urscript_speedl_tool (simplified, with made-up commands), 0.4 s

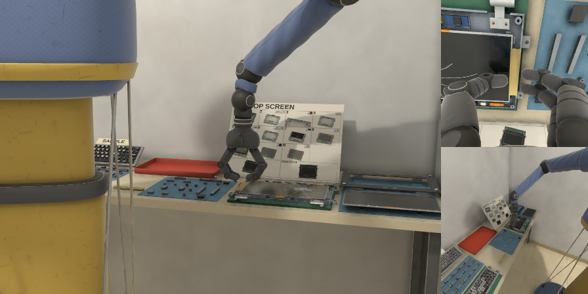R 71 413 1664, -1 100 0, -96 0 28, 22, tips 0 -23 158, 15 21 160, -15 22 160. Base. Camera 442, 0 18 98, 100 0 0

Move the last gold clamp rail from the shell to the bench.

speedl(in_tool([-0.001, 0.001, 0.016, 0.00, 0.00, 0.00]), a=5)
rq_move(218)
set_thumb([0.000, 0.000, 0.000])
set_index([0.000, 0.000, 0.000])
set_middle([0.000, 0.000, 0.000])
set_base([0.000, 0.000, 0.000])
